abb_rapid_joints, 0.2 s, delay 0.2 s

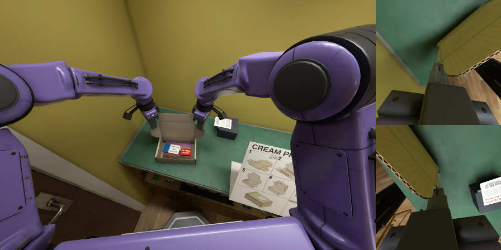R joints 146 -12 12 95 24 -59 -29, 511 -102 1037, -2 5 -100, 83 -56 -5, 2. L joints 137 7 24 89 -5 -65 -13, 539 129 1036, -3 -4 -100, -85 -52 5, 2. Torso joints 806. Base. Head -5 50. Camera 126 -6 1517, 64 -6 -77, -9 -100 0
T_ROB_R: MoveAbsJ [146.2,-11.6,12.0,95.1,23.5,-58.8,-28.8], vmax, fine, tool0;
T_ROB_R: g_MoveTo 2.0;
T_ROB_L: MoveAbsJ [137.0,7.0,24.3,89.0,-5.1,-64.9,-13.2], vmax, fine, tool0;
T_ROB_L: g_MoveTo 2.0;
Set_torso [805.6];
Set_base [0.0,0.0,0.0];
Set_head [-5.0,50.0];

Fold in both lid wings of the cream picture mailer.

T_ROB_R: MoveAbsJ [147.0,-11.7,13.1,96.3,22.4,-57.9,-13.5], vmax, fine, tool0;
T_ROB_R: g_MoveTo 3.4;
T_ROB_L: MoveAbsJ [139.8,1.9,20.9,90.8,0.8,-62.4,2.9], vmax, fine, tool0;
T_ROB_L: g_MoveTo 3.4;
